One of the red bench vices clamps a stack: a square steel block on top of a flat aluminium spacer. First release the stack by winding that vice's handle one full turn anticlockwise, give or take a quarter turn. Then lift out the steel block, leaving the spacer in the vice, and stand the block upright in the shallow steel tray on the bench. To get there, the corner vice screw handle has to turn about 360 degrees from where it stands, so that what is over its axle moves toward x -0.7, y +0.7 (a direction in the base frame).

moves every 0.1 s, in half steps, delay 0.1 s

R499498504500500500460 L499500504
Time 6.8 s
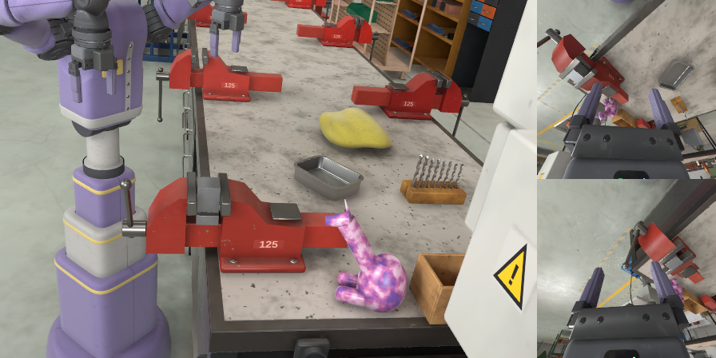C527 R425591499500600500560500580068e374558517 L483582571500600500560500580068e474546626

R500504503503504497460 L499502499497494503500
R501516501507510490460 L497504489495486509500
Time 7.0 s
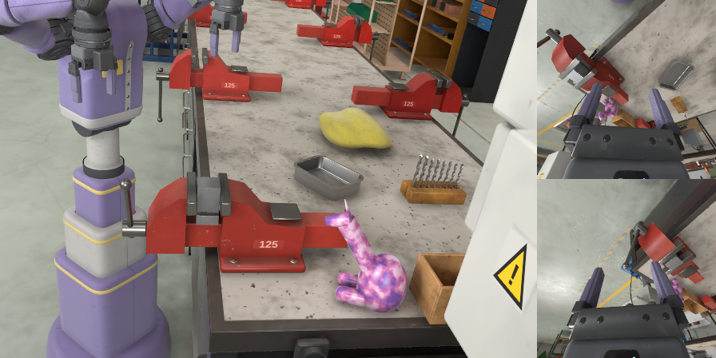C527 R426592499501600501561499579065e374559517 L483582571499600500559501581068e474546626

R503526500512514484460 L495506482492480512500
R504532498516518479460 L493510475491474516500
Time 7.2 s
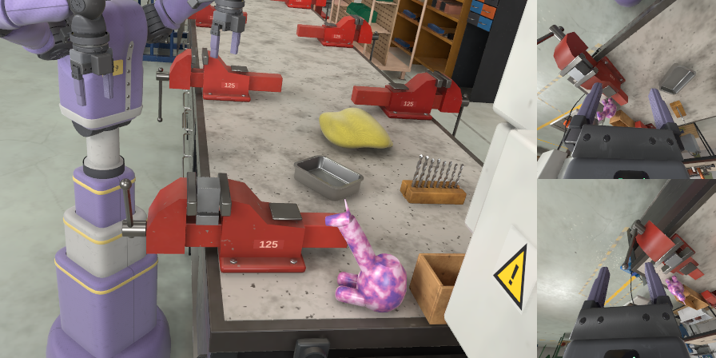C527 R426594498505600504564494577044e373560516 L483583569496600498554504584068e474546625

R507536498517520478464 L494510471489470517500
R508536497517522478500 L494510471488468519500
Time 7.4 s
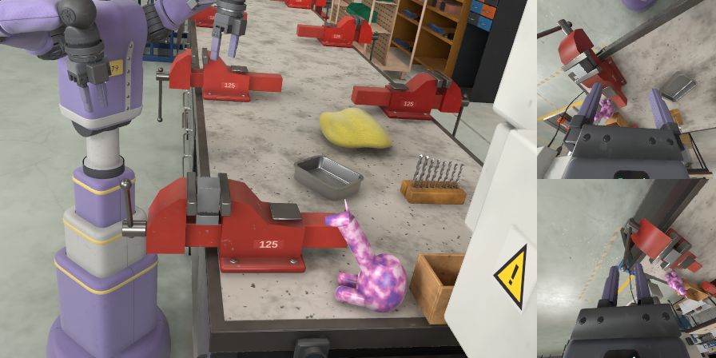C527 R427598498513599510569484571015e370563515 L483584566490599493545510589068e474548623

R507536498516522477500 L494510471488468519500
R507534498516522477500 L494510471488470519500
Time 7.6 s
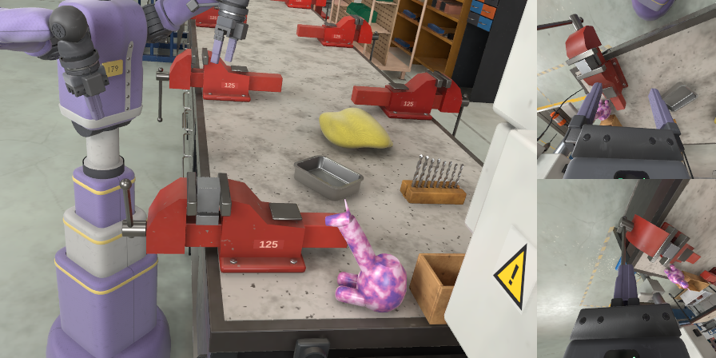C527 R428603497525595516573471562000e366568514 L482585561483597486529518594068e475550621

R506534497517522478500 L493508472487470518500
R507534495517520478500 L494510471488470516500
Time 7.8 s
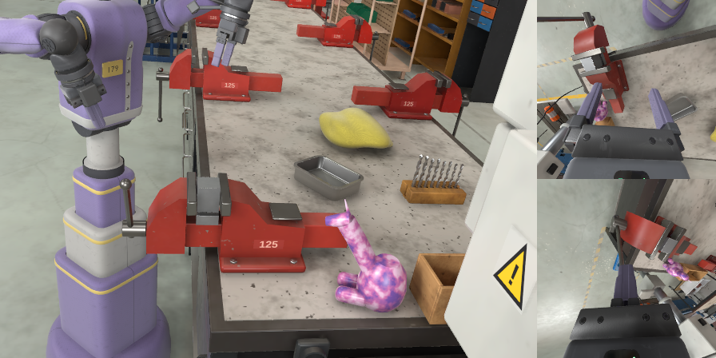C527 R428606496532593518575463555000e364570514 L482586558479596481520523595068e476551621

R507534495516520477500 L496510472489470517500
R507534495517522475500 L497510470488468519500
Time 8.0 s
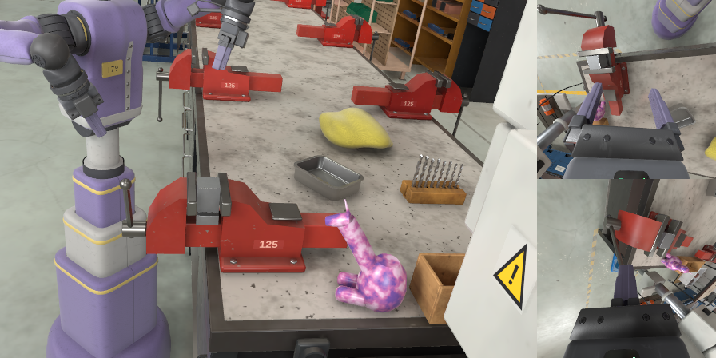C527 R429610495542588522575453547000e362573514 L481587554475594475507528596068e477552620

R506534497519522476500 L496508469488468519500
R506534497517520478500 L496508472489470517500
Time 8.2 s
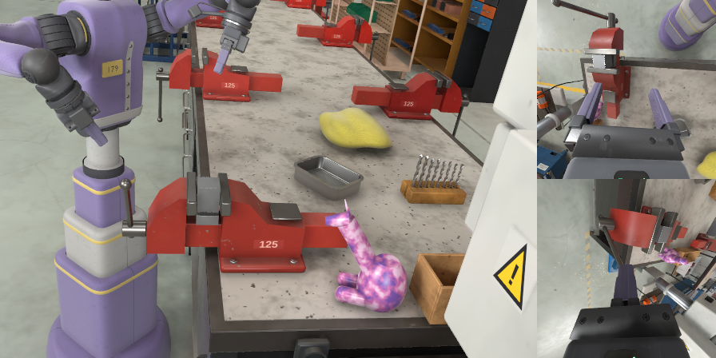C527 R430615494554581524573441534000e358577515 L481589549471590466490532594068e478555619

R507534495516520477500 L496508472489470517500e502510491
R507534495516522477500 L497508470488470519500e501510493
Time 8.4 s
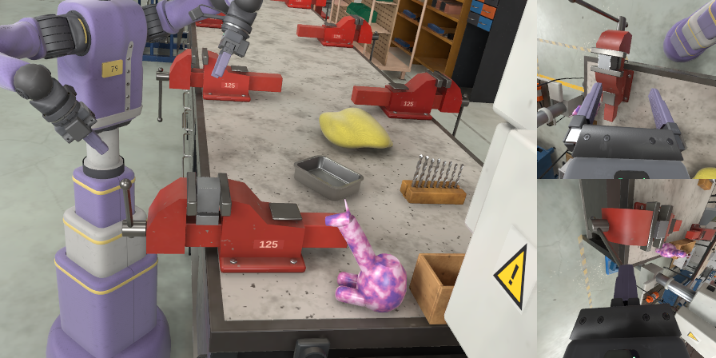C527 R431619493562574525570433525000e356579516 L481590546470586459477535591068e478556619

R505532494517522478500 L497508470487470518500
R505532494517520478500 L497508470487468518500
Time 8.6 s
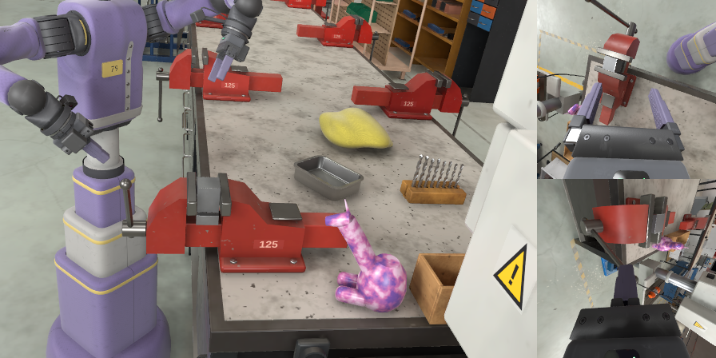C527 R432622492569569524567428517000e355581516 L481591543469583454467536587068e478556619

R507532493516522477500 L497508470488468519500
R505532494516522477500 L497508470489470517500
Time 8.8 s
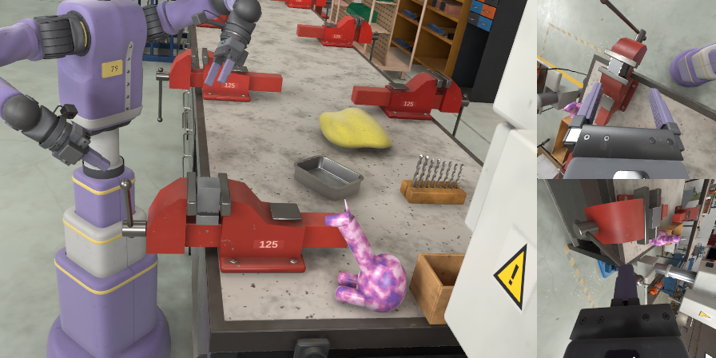C527 R433626491576561523561421507000e355582516 L480591539470579446454537581068e479557619

R504528496515518481500 L497506476491474516500
R504520496511514485500 L499504483492480512500
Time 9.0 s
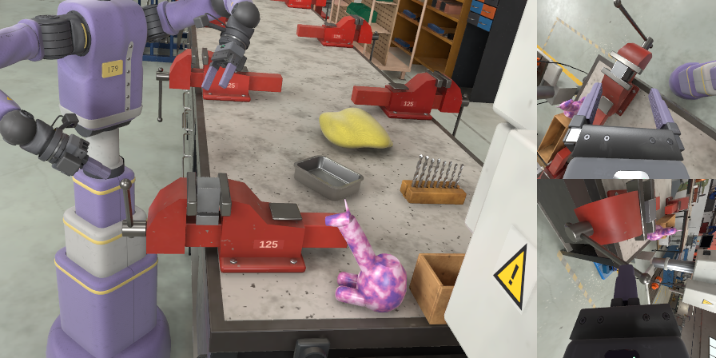C527 R433630490583552519553416495000e355585516 L480593535471574439441536572068e479559619

R504514498509510487500 L499504486492484509500
R503514500508510488500 L498502487493484507500
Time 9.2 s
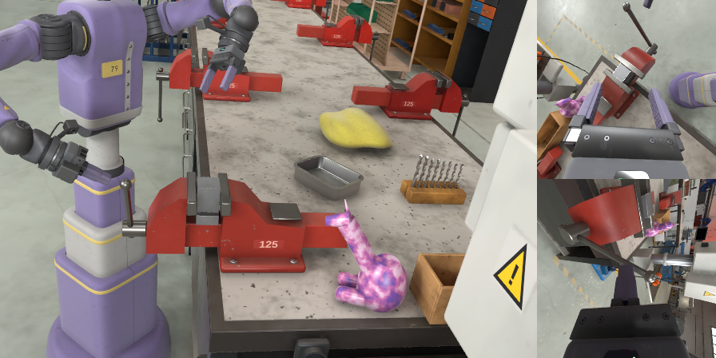C527 R434632489586548518550414491000e355586516 L480593533472572436437536568068e480559619

R500518500509512490500 L499504486493482510500
R500518497511512488500 L498506479492476515500
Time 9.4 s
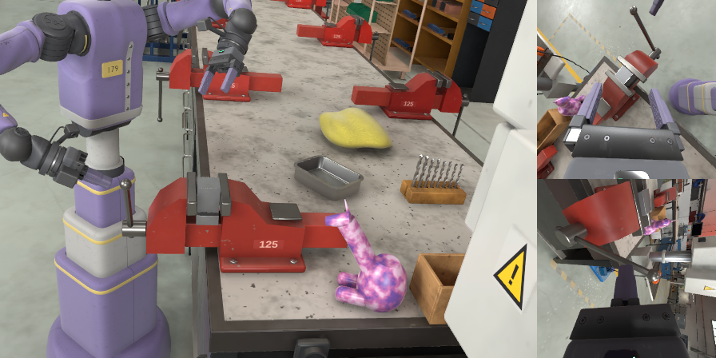C527 R434634489589543515545412485000e354591517 L480594530474569432430535562068e480560618

R500516497508510488500 L499506472489470517500
R497508500 L500506470488468519500
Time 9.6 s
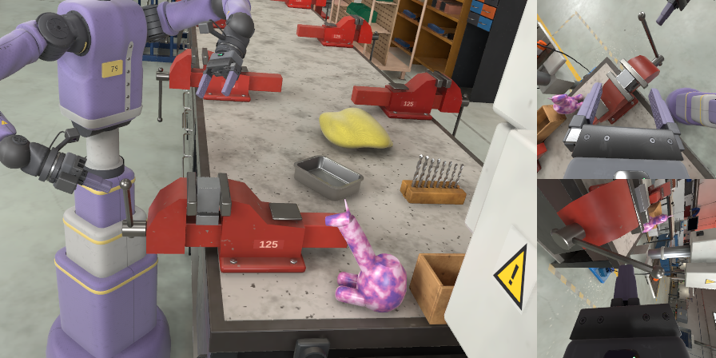C527 R435636488592538513540411480000e354596518 L480595527478564427421532552068e479560617

R497500503501502499500 L499508472488470519500
L500508473489470517500
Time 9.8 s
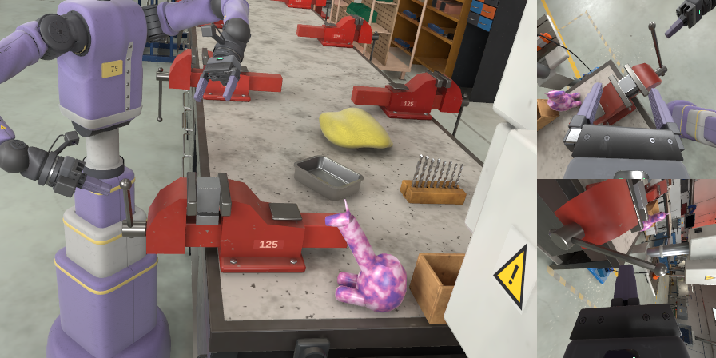C527 R434636487592537513539410479000e353597518 L480596523482560422413528541068e479560616

L500508473489468517500
L500506473487468518500
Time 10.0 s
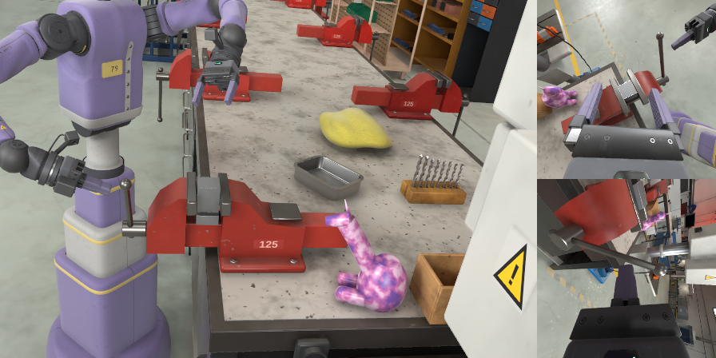C527 R435636488592537513539410479000e353597518 L481597520488556418407523529068e478560614

L500506473487470518500
L500508473489470517500
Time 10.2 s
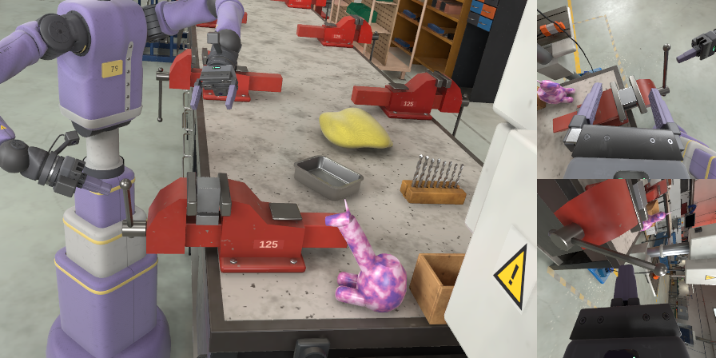C527 R435636488592537513539410479000e353597518 L481597517492552415404519520068e477559613

L502508472489468517500
L500508473489468517500
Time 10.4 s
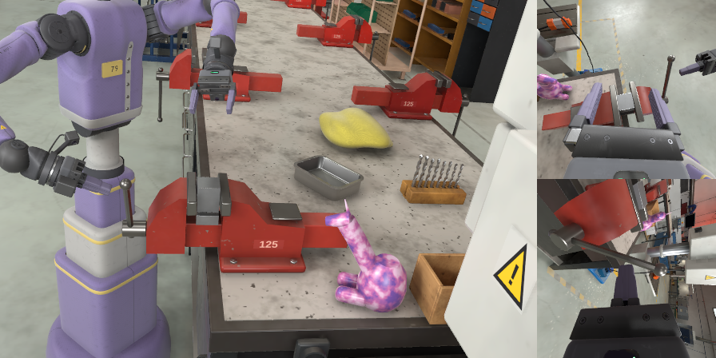C527 R435636488592537513539410479000e353597518 L481599512501547412401511505068e473557607

L500506476491472516500
L501504482491476513500
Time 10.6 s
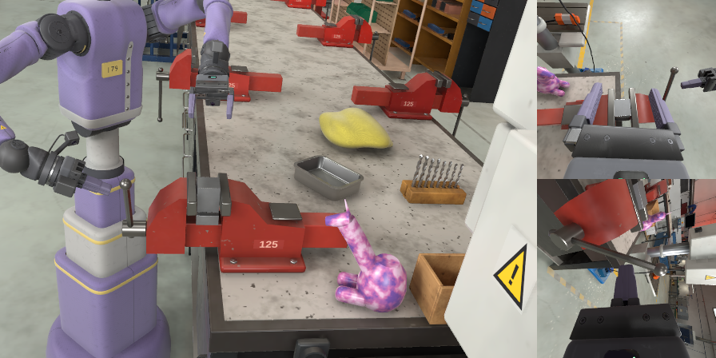C527 R435636487592537513539410479000e353597518 L481600510506545411400506496068e471556605

L501502490492484509500
hold
